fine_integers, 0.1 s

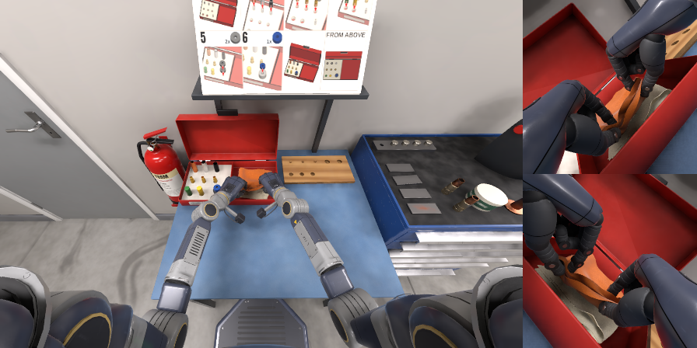R 577 -4 890, 45 23 -86, 77 40 50, 0, tips 16 40 125, 16 56 126, 6 45 63, -10 43 56, -22 42 51. L 557 73 890, 44 -22 -87, -77 39 -50, 0, tips 16 -40 124, 16 -55 125, 6 -44 68, -10 -42 60, -22 -40 54. Base. Head 0 52. Camera 108 0 1572, 61 0 -79, 0 -100 0
57657,-369,88979,14570,23847,6409,0,1551,4027,12479,1595,5583,12614,639,4462,6325,-1004,4265,5636,-2224,4151,5103,55670,7344,88995,-14686,23826,-6344,0,1585,-4010,12376,1647,-5521,12494,649,-4402,6753,-971,-4152,6016,-2150,-4019,5425,0,0,0,-8,9066

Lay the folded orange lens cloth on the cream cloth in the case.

57667,-250,89142,14569,23851,6407,20,1503,3366,12425,1546,6025,12559,639,4269,6947,-1004,4106,6356,-2116,3981,5570,55758,7267,89227,-14677,23830,-6344,371,1480,-3255,12427,1540,-6128,12544,649,-4400,7269,-971,-3953,6405,-2092,-3823,5729,4,-2,0,-10,9066
